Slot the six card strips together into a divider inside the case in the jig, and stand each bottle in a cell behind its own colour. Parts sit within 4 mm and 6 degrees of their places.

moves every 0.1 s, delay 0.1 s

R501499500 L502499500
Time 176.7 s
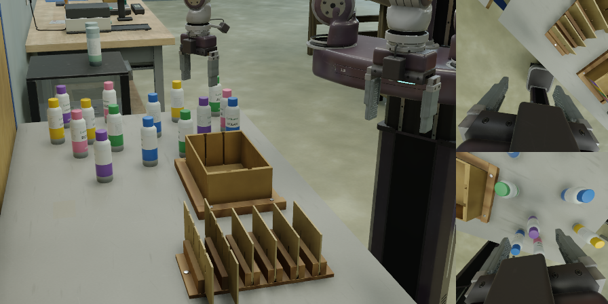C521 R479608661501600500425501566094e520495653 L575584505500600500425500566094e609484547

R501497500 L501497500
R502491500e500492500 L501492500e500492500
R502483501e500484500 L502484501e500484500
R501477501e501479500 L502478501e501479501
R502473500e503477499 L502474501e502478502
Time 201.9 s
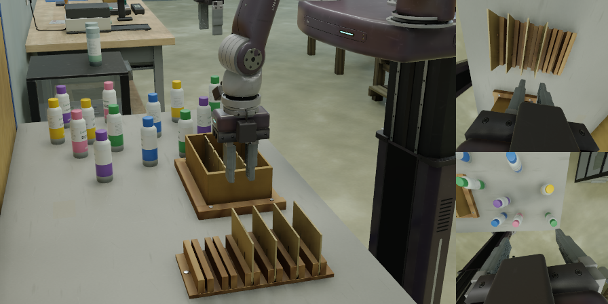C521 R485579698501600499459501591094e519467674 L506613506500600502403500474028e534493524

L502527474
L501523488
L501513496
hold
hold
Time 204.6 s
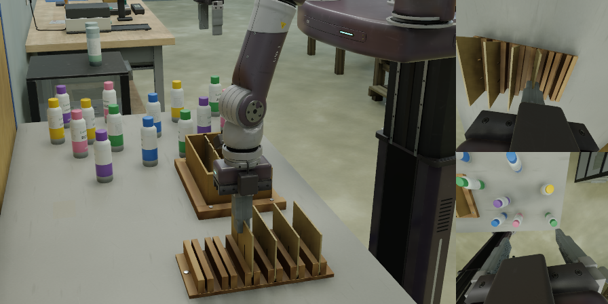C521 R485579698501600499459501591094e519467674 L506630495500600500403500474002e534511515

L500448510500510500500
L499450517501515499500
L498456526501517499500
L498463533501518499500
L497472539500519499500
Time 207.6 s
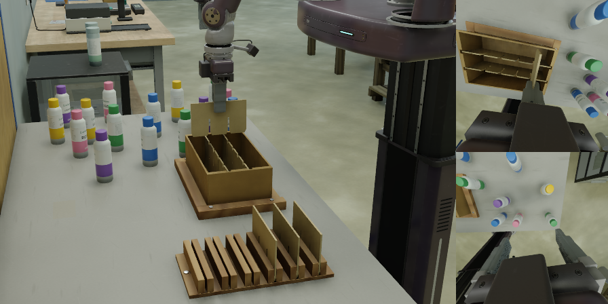C521 R485579698501600499459501591094e520467674 L493610603500600500474500597002e529494588

hold
hold
L502507499
L502515499
L501517499
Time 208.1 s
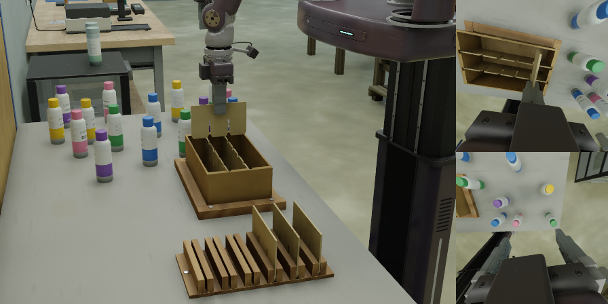C521 R485579698501600499459501591094e520467674 L493611603500600500474500597002e529495588

L500517499
L501523499
L502529499
L502532499
L502532499
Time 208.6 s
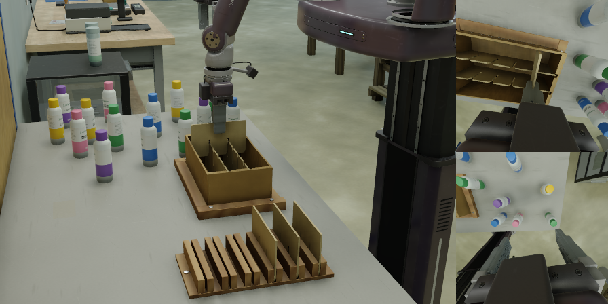C521 R485579698501600499459501591094e520467674 L493625603500600500474500597002e526506589

L502526499
L502518499
L502511499
L502506499
L502503499
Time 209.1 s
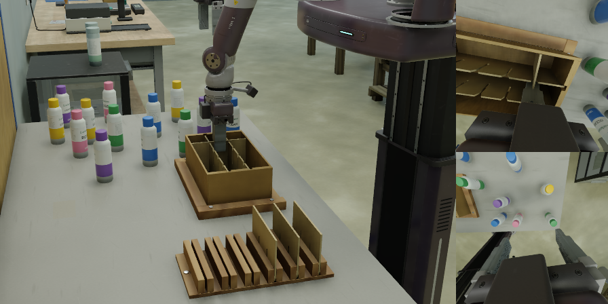C521 R485580698501600499459501591094e520467674 L493635603500600500474500597002e525517589

hold
hold
L501499499
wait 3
L501499500500500500519
hold
hold
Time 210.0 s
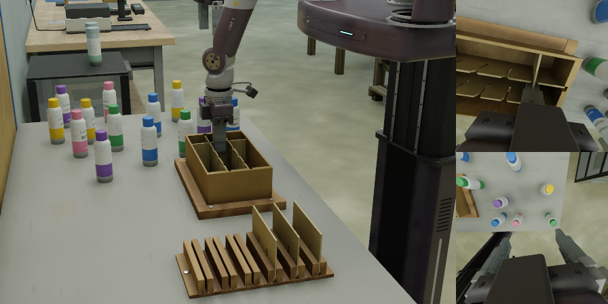C521 R485579698501600499459501591094e520467674 L493636602500600500474500597011e525517589

hold
L501495499
L502485499
L502473498500498500500
L502459496499496500500
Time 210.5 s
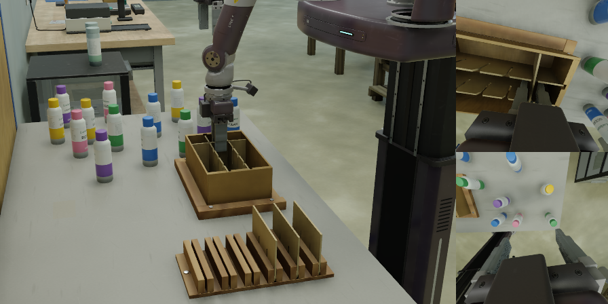C521 R485580698501600499459501591094e520467674 L493634602500600500474500597021e525515589

L503453490499492500500
L505457481500487499500
L508467471500484499507
L509478462500482500500
L510488456499481500500
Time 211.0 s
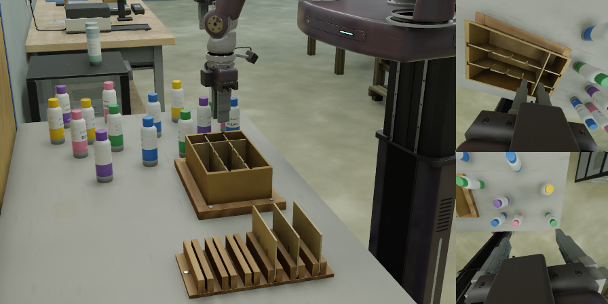C521 R485580698501600499459501591094e520467674 L495612595500600500457500590028e529494583

L511495454499481499500
L511498454500481499500
L511500453500481500500
L511500453499481500500
L512499453499481500500
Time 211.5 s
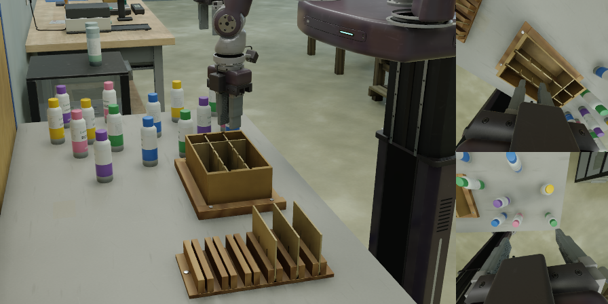C521 R485580698501600499459501591094e520467674 L500609571500600500428500569028e529488567

L511499453499481500500
L511500453499481500500
L511500453499481500500
L511499452499481500500
L511499452499481500500
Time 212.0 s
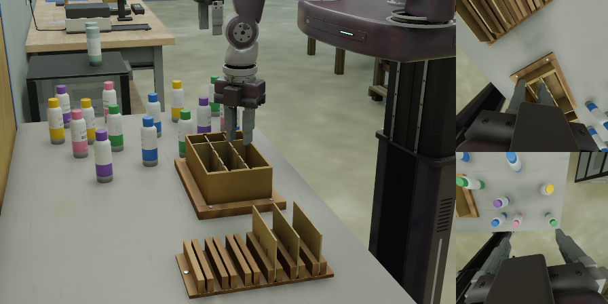C521 R485580698501600499459501591094e519467674 L506609546500600500408500540028e531486550

L511499453500481500500
L511499453500481500500
L512499453499481500500
L511501453499481500500
L511504454499481500500
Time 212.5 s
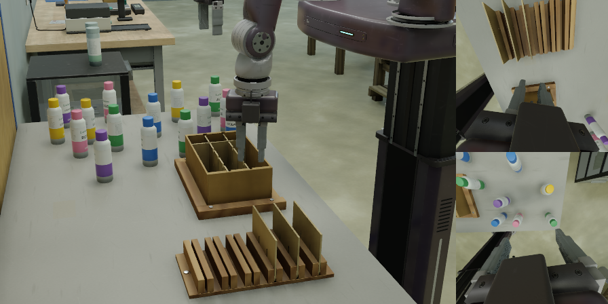C521 R485580698501600499459501591094e519467674 L512608521500600500400500505028e536486532

L511511458499482499500
L508521464499485500500
L506529473499489500500
L505529485499494500500
L503522494
